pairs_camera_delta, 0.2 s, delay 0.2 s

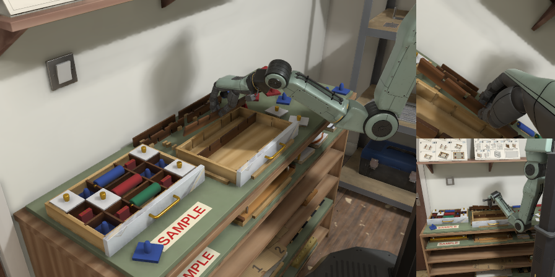R 36 -96 1417, -29 69 66, -74 -60 30, 0, tips 20 45 148, 31 65 149, 8 65 149, -13 49 71. Base. Camera 777, -1 -86 -51

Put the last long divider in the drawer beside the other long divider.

position x=+78 y=+34 z=-48 rotation rx=+0.7 ry=+0.0 rz=+1.4 grip=-1 thumb thumb_x=+2 thumb_y=+21 thumb_z=-8 index index_x=-2 index_y=-10 index_z=-4 middle middle_x=-1 middle_y=-9 middle_z=-5 ring ring_x=+0 ring_y=+1 ring_z=-4 | base forward=+0 left=+0 turn_left=+0.0
